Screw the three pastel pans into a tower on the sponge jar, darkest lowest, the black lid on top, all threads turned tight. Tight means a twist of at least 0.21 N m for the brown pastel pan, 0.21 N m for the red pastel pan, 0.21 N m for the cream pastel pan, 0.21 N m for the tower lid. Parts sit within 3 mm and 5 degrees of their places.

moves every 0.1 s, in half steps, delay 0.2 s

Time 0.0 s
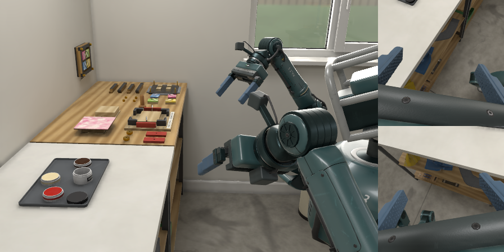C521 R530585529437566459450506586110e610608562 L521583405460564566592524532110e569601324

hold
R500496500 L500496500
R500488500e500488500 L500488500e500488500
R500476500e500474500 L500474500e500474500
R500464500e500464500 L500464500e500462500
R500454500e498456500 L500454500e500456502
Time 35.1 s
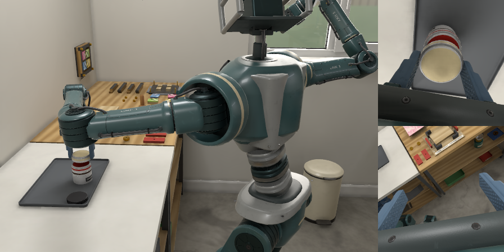C521 R579543621430566527541506591110e653566576 L410639527500600500400500505061e435583457

L500508498
L500504500
L500504500
L500506500
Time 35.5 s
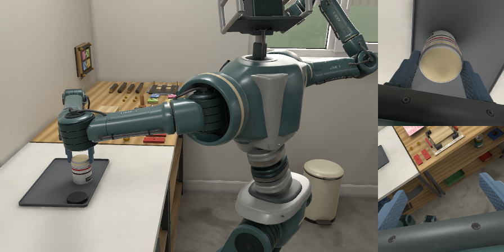C521 R579543621430566527541506591110e653566576 L410640527500600500400500505061e435584456

L500506500
L500510500
L500514500500502500500
L500516500500516500500
L500516500500534500500
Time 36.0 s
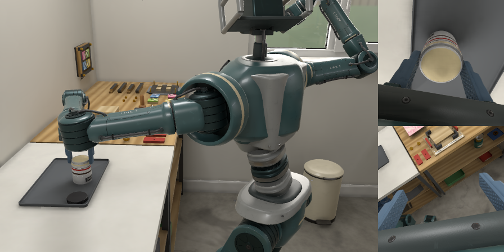C521 R580543621430566527541506591110e653566576 L410641527500600500400500507061e435584456

L500516500500558500500
L500516500500582500500
L500516500500598500500
L502516500500608500500
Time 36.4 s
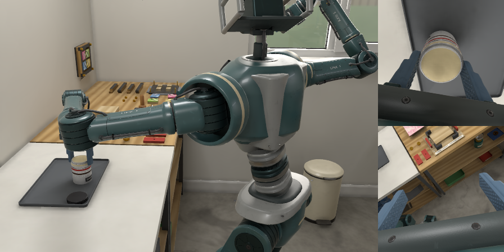C521 R580543621430566527541506591110e653566576 L410641527500600500415500553061e435584456

L502516500500614498500
L502516498500616498500
L502516498500614498500
L502516498500612498500
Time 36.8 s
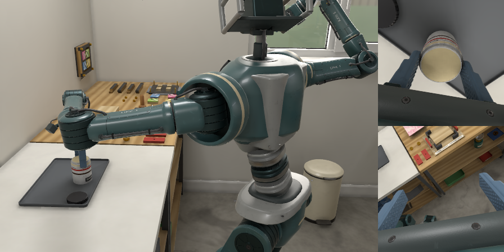C521 R580543621430566527541506591110e653566576 L410641527499600500482500598061e435584456

L502516498498614498500
L502516498498614498500
L502516498498614496500e500498500
L500516498498614496500e500494498
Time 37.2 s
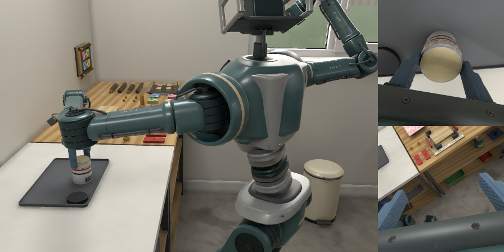C521 R580543621430566527541506591110e653566576 L410641527499600500561500579061e435583456

L502516498498614496500
L502516498498612498500
L500516498498612498500
L500516496498614496500
